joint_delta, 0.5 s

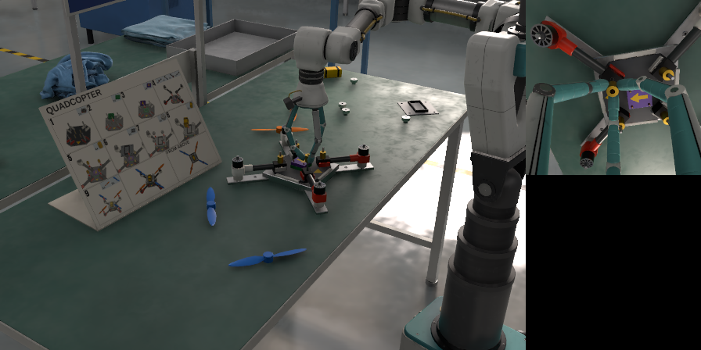R joints 98 -4 -95 106 92 -84 137, 404 220 84, 0 0 -100, 89 -47 0, 11, tips 0 -14 199, 10 6 199, -8 5 199. Torso joints 298. Base. Camera -512 1300 817, 62 -62 -49, -71 -71 0

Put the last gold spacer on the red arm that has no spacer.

R480498478498475515502489t500507498i490494496m509493496
